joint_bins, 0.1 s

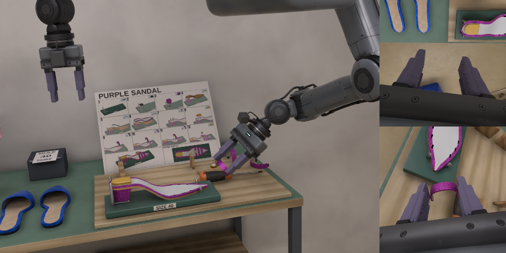R joints -31 -9 23 106 -63 -31 120, 290 -158 94, 51 56 -66, 84 -16 52, 47. L joints 104 30 -117 96 -69 9 -70, 509 176 334, 1 0 -100, -71 -71 0, 56. Torso joints 665. Base. Camera -415 716 504, 67 -70 -25, -74 -67 -7

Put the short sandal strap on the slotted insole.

136 129 128 114 120 142 155 119 128 128 128 128 128 128 128 152 128 128 128 128
